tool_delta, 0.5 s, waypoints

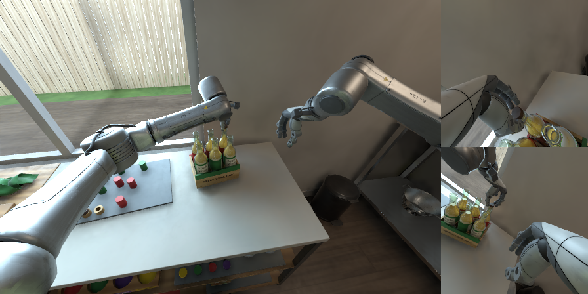R 225 355 460, -1 100 0, -17 0 99, 35, tips 14 25 134, 26 76 136, 7 77 135, -11 44 71. L 19 422 652, 1 100 4, -27 4 -96, 31, tips 15 -27 134, 26 -74 136, 7 -74 135, -11 -43 71. Base. Camera 1487, 0 65 76, 100 0 0

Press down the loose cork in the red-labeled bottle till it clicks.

R501500500500500500501t500500500m500501500r500500500 L499507477500500500501t500500500i500500500m500500500r500500499 B500500500
